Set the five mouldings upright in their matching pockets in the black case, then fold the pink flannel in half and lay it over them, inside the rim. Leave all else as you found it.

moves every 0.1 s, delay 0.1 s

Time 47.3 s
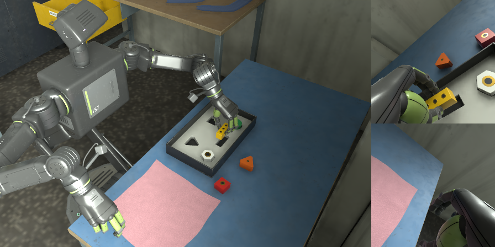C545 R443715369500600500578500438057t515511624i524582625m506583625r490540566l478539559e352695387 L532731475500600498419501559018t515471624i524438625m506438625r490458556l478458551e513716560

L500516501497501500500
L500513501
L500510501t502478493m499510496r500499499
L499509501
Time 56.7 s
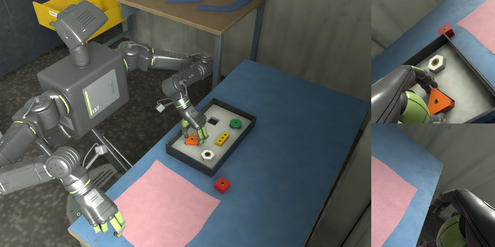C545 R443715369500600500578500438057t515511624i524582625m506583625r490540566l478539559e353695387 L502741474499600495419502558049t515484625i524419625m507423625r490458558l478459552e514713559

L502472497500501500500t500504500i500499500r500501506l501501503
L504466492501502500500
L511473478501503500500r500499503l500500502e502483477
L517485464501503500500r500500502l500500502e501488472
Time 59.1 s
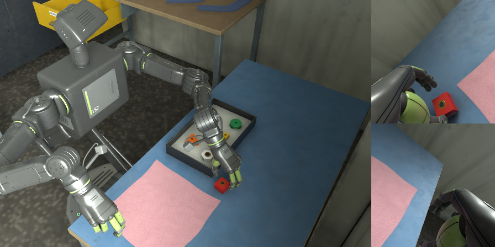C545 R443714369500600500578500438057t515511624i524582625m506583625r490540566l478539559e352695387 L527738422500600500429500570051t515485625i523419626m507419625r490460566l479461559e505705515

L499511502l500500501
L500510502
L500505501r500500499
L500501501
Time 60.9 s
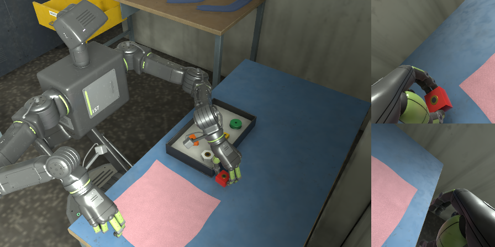C545 R443715369500600500578500438057t515511624i524582625m506583625r490540566l478539559e352695387 L527731423500600500428500570035t515477624i524428625m506428624r490460560l479461555e505702515

L499485550499497500500
L498494553500497501500t502476493r500499498l500499498
L498499554500497501500
L498500554
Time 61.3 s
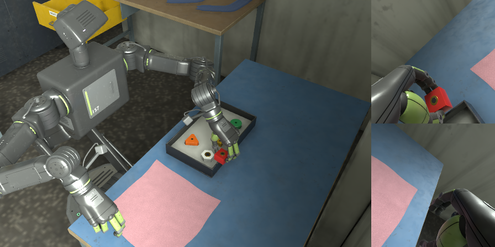C545 R443714369500600500578500438057t515511624i524582625m506583625r490540566l478539559e353695387 L527724445500600499425501566035t515478624i524428625m506428625r490459557l479460552e514701537

L497500554501498500500i499512498r499499499l500499499
L497500554501497501500
L498500554500497501500t502477494r500499499
L498500554500497501500e497501550
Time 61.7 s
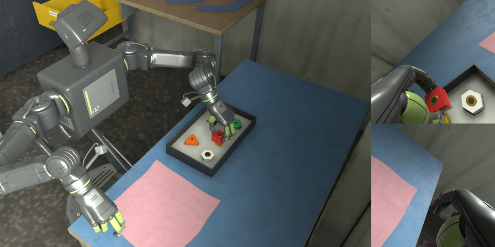C545 R443715369500600500578500438057t515511624i524582625m506583625r490540566l478539559e352695387 L526724465501600499423501564034t515478624i524428625m506428625r490458556l478459551e515703553

Re501500500 L498500554501497501500t502479494i499511497m500511496r500499499e493497550
L497500553t501479495m500510497
L498502550500498500500t501480495
L498508545i499510498
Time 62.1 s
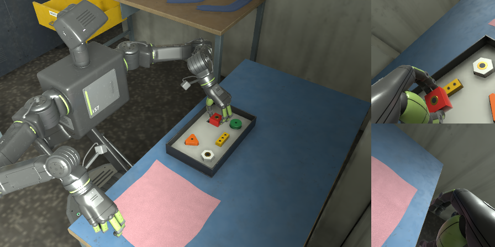C545 R443714369500600500578500438057t515511624i524582625m506583625r490540566l478539559e353695387 L525724488500600499421500561035t515478624i524428625m506428625r490457556l478459551e512703575

L498507534
L498506522501499500500
L499503510
L500500503t502479495i499511498
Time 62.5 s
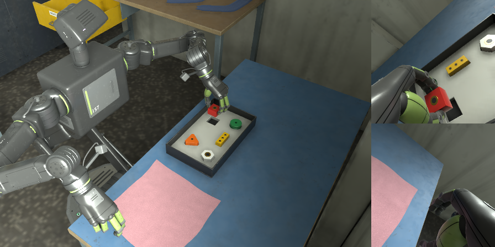C545 R443714369500600500578500438057t515511624i524582625m506583625r490540566l478539559e353695387 L525727503501600500419500559035t515478624i524428625m506428625r490457556l478459551e506703591

L500499501500500501500
hold
hold
L499507500
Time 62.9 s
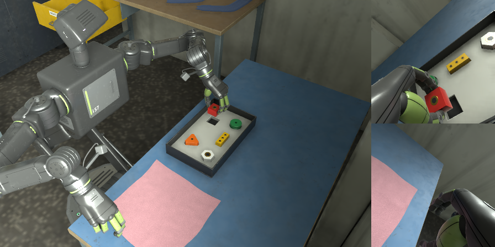C545 R443714369500600500578500438057t515511624i524582625m506583625r490540566l478539559e353695387 L525728504500600500419500559035t515478624i524429625m506428625r490457556l478459551e506703592

L498514500
L498516501499499500500
L498514501t502480495i499510497m500509497
L499513501
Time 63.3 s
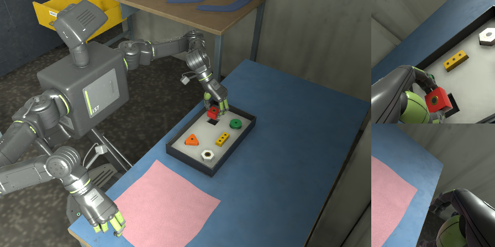C545 R443714369500600500578500438057t515511624i524582625m506583625r490540566l478539559e353695387 L524733503499600499419500558035t515478624i524429625m506428625r490457556l478459551e505705593

L499510501
L499509501t502479495m500510497
L499509500t502478494i499511498
L500509501t502477494m499511497
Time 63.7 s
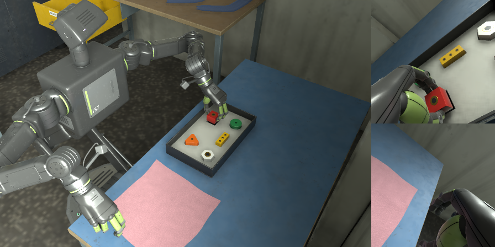C545 R443714369500600500578500438057t515511624i524582625m506583625r490540566l478539559e353695387 L524739503499600499419500558035t515478624i524429625m507428625r490457556l478459551e504707594

L500507501
L499505500
hold
Lt503479495m500510497
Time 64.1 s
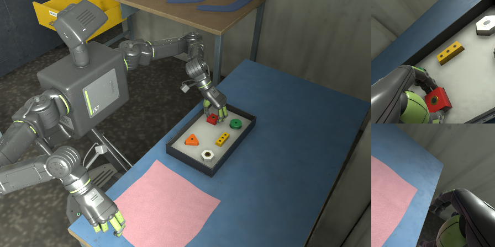C545 R443714369500600500578500438057t515511624i524582625m506583625r490540566l478539559e353695387 L524741503500600499419500558035t515478624i524429625m506428625r490457556l478459551e503708594

Lt503480495i498510498m500509497
R500500502t500505500i500495500m500495500 Lt502485497i499508499m500507498
R505504506500498500500 Lt500495499i500503499m500502499
R512510511500496500500t500505500i500495500m500495500 L500498501t499501500i501499500m500499500
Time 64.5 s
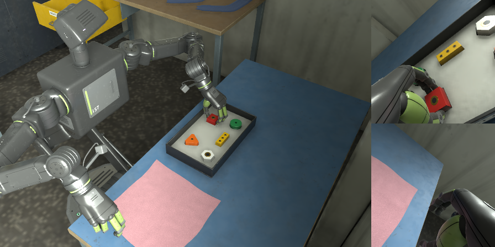C545 R443715369500600500578500438055t515512624i524581625m506582625r490540566l478539559e353695387 L524741503500600499419500558035t515478624i523428625m506428625r490457556l478459551e503708594

R519516517500492500500i500499500m500499500 Lt499503500i500497500m500497500
R524520520500490500500t501510499i500495499m500495499r500500499l501500499 L500497501t500504500i500495500m500495500
R521518518500492500500t500503500i500498500m500498500r500500501l501500500 L499490500t500508500i500492500m500492500r500500503l500500503
R515513514500494500500t500509499i500495500m500494499r500500498l500500498 L499481500t500506500i500494500m500494500r500501503l500501503
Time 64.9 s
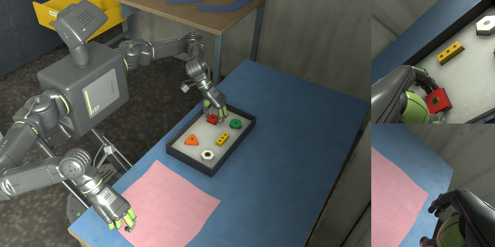C545 R452723377500600500585500448040t516520624i524575625m506576625r490540565l479539559e359697386 L524741504499600499419500558043t515482624i524424625m507424625r490457556l478459551e504707594

R507506508t499496500i500502500m500501500r500500501l500500501 L498469498500501500500t500503500i500497500m500497500r500502507l501502506
Ri500502500 L496461492500502500500r500501503l500501504
L490468476500503500500r500500502l500500503e516490470
L483482461500504500500r500500502l500500502
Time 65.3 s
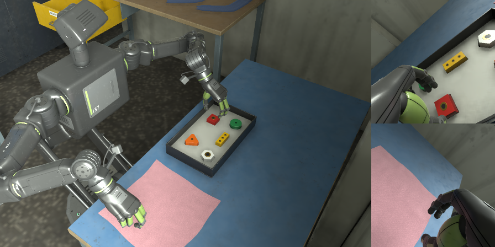C545 R455725380500600500587500451040t515520624i524575625m506575625r490540566l479539559e360698386 L524729502500600499419500559052t515487624i524420625m507419625r490459562l478460556e506705590

L480492453501504500500r500500503
L479497451501504499500r500500502
L479499451500504499500r500500502l501500501
L479499452499504500500
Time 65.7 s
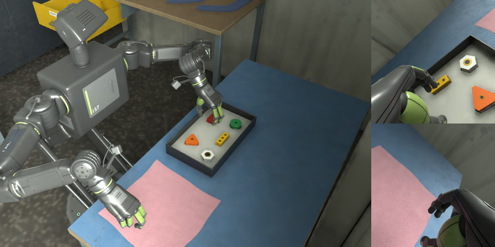C545 R455725379500600500587500451043t514518624i524576625m506576625r490540566l479539560e360698386 L516724483500600500423500564052t515487624i524420625m507419625r490459564l478460558e514703569

L479499452499504500500
L480499452500505500500r500501501l500501501e499496451
L480499452500505500500e495494451
L480499452499504499500e492495453
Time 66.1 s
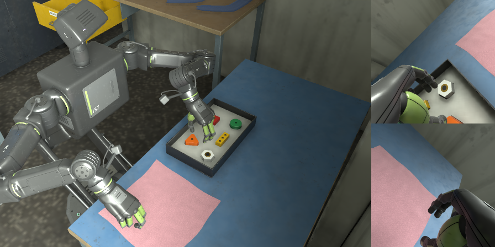C545 R455725379500600500587500451043t514518624i524576625m506576625r490540566l479539560e360698386 L507724461500600500428499569052t515487624i524420625m507419625r490459565l479461559e515703546

L480499452499504499500
L480500453499504500500
L481500456499504500500
L483501460499503500500
